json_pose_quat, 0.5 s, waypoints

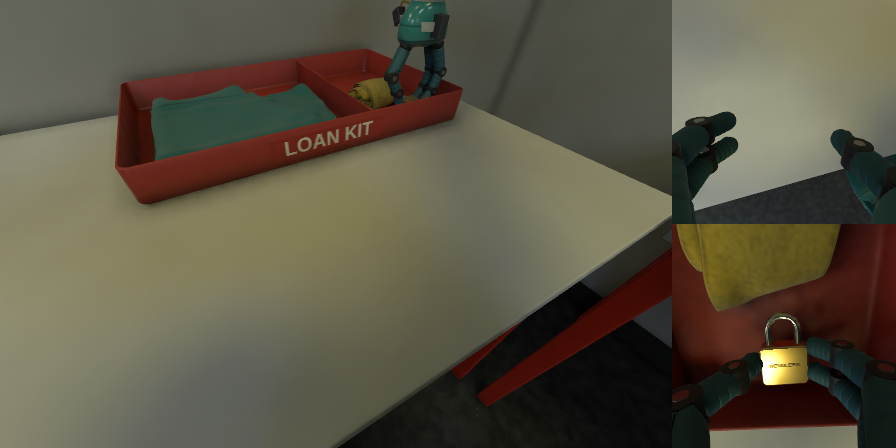R 498 -516 845, 0 0 -100, -21 -98 0, 34, tips 0 -25 145, 12 26 147, -12 26 146. L 425 219 987, 15 -10 -98, -52 -85 1, 78, tips 0 48 146, 12 -47 147, -12 -47 147. Base. Head -40 45. Camera 170 -52 1046, 54 -46 -71, -64 -77 0
{"right": {"position": [0.498, -0.516, 0.845], "rotation": [0.001, -0.994, 0.107, -0.002], "gripper": 0.034, "thumb": [0.000, -0.025, 0.145], "index": [0.012, 0.026, 0.147], "middle": [-0.012, 0.026, 0.146]}, "left": {"position": [0.425, 0.219, 0.987], "rotation": [0.029, 0.958, -0.271, 0.084], "gripper": 0.078, "thumb": [0.000, 0.048, 0.146], "index": [0.012, -0.047, 0.147], "middle": [-0.012, -0.047, 0.147]}, "base": [0.000, 0.000, 0.000], "head": [-0.699, 0.786]}

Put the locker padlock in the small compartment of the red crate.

{"right": {"position": [0.498, -0.517, 0.827], "rotation": [0.001, -0.994, 0.106, -0.003], "gripper": 0.019, "thumb": [0.000, -0.005, 0.138], "index": [0.012, 0.008, 0.141], "middle": [-0.012, 0.008, 0.140]}}
